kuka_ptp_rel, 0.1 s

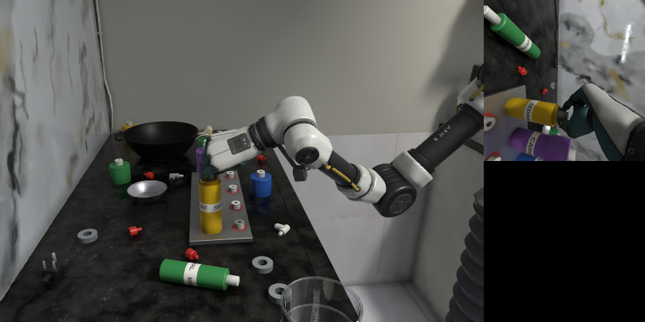R joints 33 20 97 -14 -77 -27, 570 -465 153, 12 -74 -66, 99 11 5, 3, tips 12 35 123, 15 60 125, 6 45 63, -10 43 56, -22 42 51. Torso joints 323. Base. Camera 904 257 503, -46 -81 -37, -87 50 0

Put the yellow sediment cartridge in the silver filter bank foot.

PTP_REL {A1 0.33, A2 0.14, A3 0.33, A4 0.22, A5 -0.61, A6 -0.22}
GRIP(0.0)
